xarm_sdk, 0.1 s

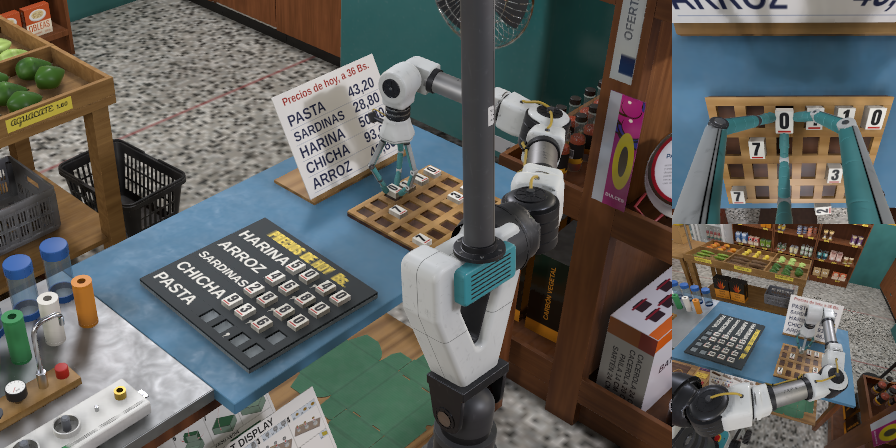R 610 -415 41, 0 0 -100, -46 -89 0, 29, tips 0 -20 200, 19 11 199, -18 11 200. Base. Camera -830 1106 1383, 60 -56 -57, -67 -74 1
arm.set_servo_cartesian([610.0, -414.9, 41.2, 179.8, 0.0, -27.3])
arm.set_gripper_position(140)
arm.move_thumb(0.0, -20.2, 199.7)
arm.move_index(18.6, 11.0, 199.4)
arm.move_middle(-17.5, 10.6, 199.9)
base.move(0.0, 0.0, 0.0)

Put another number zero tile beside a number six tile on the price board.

arm.set_servo_cartesian([601.5, -392.3, 56.6, 179.8, 0.1, -31.3])
arm.set_gripper_position(67)
arm.move_thumb(0.0, -12.6, 197.5)
arm.move_index(7.6, 3.2, 195.6)
arm.move_middle(-9.4, 6.3, 197.5)
base.move(0.0, -0.1, 0.0)
